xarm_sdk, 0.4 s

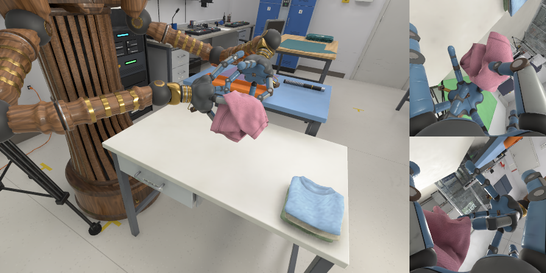R 763 104 930, 64 76 -8, -9 17 98, 195, tips 0 -141 158, 125 0 171, 0 140 161, -110 0 179. L 787 93 930, 9 -82 -57, 99 11 0, 75, tips 0 47 179, 146 0 158, 0 -47 179, -146 0 158. Base. Camera 1063 -553 1231, -45 69 -57, 81 58 6
right.set_servo_cartesian([763.4, 103.9, 930.2, 94.4, 10.1, 140.8])
right.set_gripper_position(850)
right.move_thumb(0.0, -141.4, 157.7)
right.move_index(124.9, 0.1, 171.1)
right.move_middle(0.1, 140.1, 160.7)
right.move_ring(-109.8, -0.4, 179.3)
left.set_servo_cartesian([786.6, 93.2, 930.1, 180.0, 55.1, 96.1])
left.set_gripper_position(325)
left.move_thumb(0.0, 46.9, 178.7)
left.move_index(146.0, 0.1, 157.5)
left.move_middle(0.0, -47.3, 179.0)
left.move_ring(-145.6, 0.0, 157.8)
base.move(0.0, 0.0, 0.0)

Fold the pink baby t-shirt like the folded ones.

right.set_servo_cartesian([763.4, 103.9, 930.2, 94.4, 10.1, 140.9])
right.move_thumb(0.0, -141.9, 157.9)
right.move_index(125.2, 0.1, 170.9)
right.move_middle(0.1, 140.4, 160.4)
right.move_ring(-110.1, 0.0, 179.2)
left.set_servo_cartesian([787.9, 78.2, 919.7, 179.8, 55.1, 96.0])
left.set_gripper_position(326)
left.move_thumb(0.0, 47.4, 178.7)
left.move_index(145.8, 0.1, 157.8)
left.move_middle(0.0, -47.7, 179.0)
left.move_ring(-145.0, 0.0, 158.2)
